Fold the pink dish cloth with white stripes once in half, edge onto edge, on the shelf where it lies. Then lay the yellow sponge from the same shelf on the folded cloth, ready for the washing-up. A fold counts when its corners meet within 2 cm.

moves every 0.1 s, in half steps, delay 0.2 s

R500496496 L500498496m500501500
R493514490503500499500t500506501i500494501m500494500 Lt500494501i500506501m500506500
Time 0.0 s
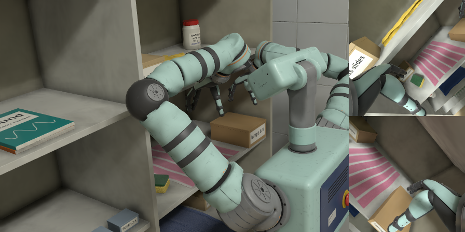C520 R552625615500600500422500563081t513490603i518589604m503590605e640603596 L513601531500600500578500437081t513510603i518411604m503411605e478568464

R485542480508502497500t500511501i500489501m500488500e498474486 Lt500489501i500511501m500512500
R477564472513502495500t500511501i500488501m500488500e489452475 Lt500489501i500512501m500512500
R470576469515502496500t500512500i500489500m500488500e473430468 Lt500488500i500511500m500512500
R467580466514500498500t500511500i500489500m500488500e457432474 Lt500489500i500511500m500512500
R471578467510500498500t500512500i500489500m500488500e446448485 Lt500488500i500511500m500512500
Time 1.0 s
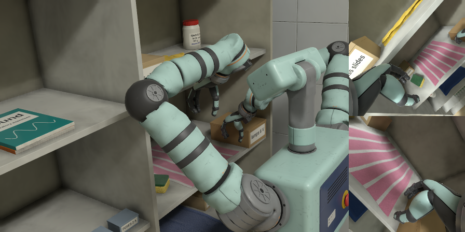C520 R540660604499600507423495564038t513515604i518565605m503566605e625584590 L513601531500600500578500437034t513483604i518437605m504435605e478568464

R499510493t502524494i500484497m500492498 Lt500501500i500499500m500501500
Rt500505499i500497500m500498500 Li500498500
Rt499491501i500506501m500502501
hold
Rt499491502
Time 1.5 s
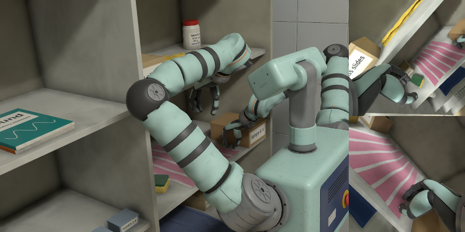C520 R539663603495600504423494563023t513524603i518558605m503561605e625586592 L513601531500600500578500437034t513483604i518437605m503436605e478568464

hold
R501494498 L502496495
hold
L501496494
hold
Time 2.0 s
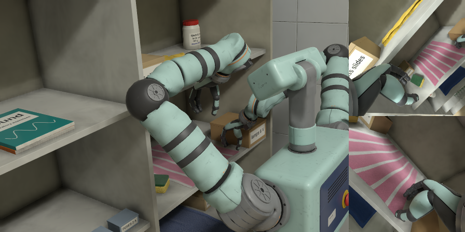C520 R539663603495600504423494563035t512515605i518563605m503563605e625586592 L513601531500600500578500437036t513485604i518436605m503436605e478568464

hold
L501498498
L499506506501500503500
L497524527504500506500e509496515
L497550551507500510500e520490524
L496576568508500512500e531488538
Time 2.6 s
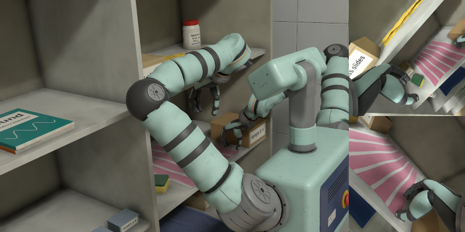C520 R539663603495600504423494563035t512515605i518563605m503563605e625586592 L513602532499600500578501437036t513485604i518436605m503436605e479568466

L493600576509504515500e539488546
L486620570510506513500e546488549
L479634556508506506500e551490549
L470638533504506500500e554492546
L462628507501504494500e553494539
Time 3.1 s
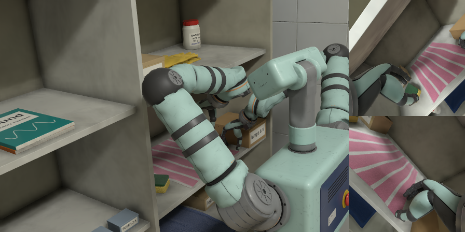C520 R539663603495600504423494563035t512515605i518563605m503563605e625586592 L509633553487599507575514435036t513485604i518436605m503436605e490565478

L456610487498500490500e551494533
L456586476496496489500e544496528
L464558473495494491500e535498520
L476532481e521500512
L490512489e510502507
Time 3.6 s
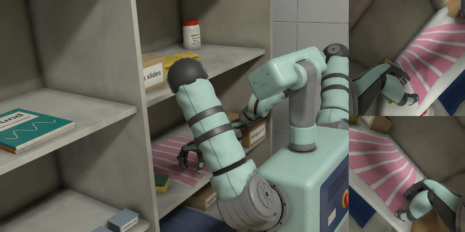C520 R539663603495600504423494563035t512515605i518563605m503563605e625586592 L499660552494600505576507435036t513485604i518436605m503436605e503564487

L498500495500498500500e503500503
Le501500503
L502498496500500500500
Rt501503500i500499500m500499500 Lt500499500i500501500m500501500
R500502496 L502502496t500498500
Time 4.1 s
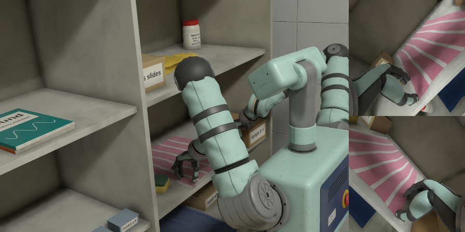C520 R539663603495600504423494563035t512515605i518563605m503563605e625586592 L496663550495600504577506436036t513485604i518436605m503436605e504564488

R500510496t501512497i500494499m500497499 L502508496t500488498i500507499m500504499e488510508
R500514496500502500500t500501500i500498500m500497500 L502512496t500498500i500503500m500503500e481514509
R500514496t500508499i500496500 L499514497t500491498i500506499m500503499e481514509
R499508497t500496501i500501501m500499501 L499508497t500504501i500499501m500500501
L502500496m500500501
